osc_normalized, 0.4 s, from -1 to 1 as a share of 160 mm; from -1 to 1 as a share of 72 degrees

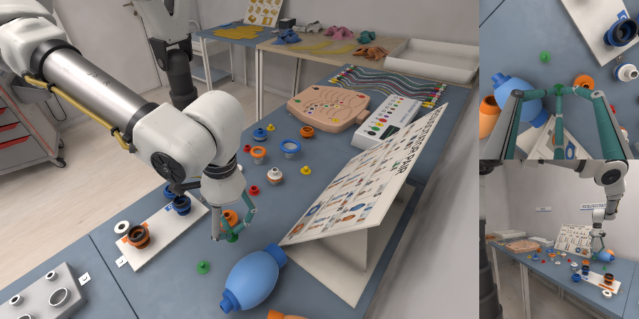R 607 -360 73, 0 0 -100, -34 94 0, 7, tips 0 -10 199, 8 5 199, -9 6 199. Base. Camera 823 -538 540, -52 54 -67, 76 65 -6

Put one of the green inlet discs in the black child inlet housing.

[-0.541, -0.036, 0.137, 0.000, 0.000, 0.000, 1.00, 0.000, 0.000, 0.000, 0.000, 0.000, 0.000, 0.000, 0.000, 0.000, 0.000, 0.000, 0.000]
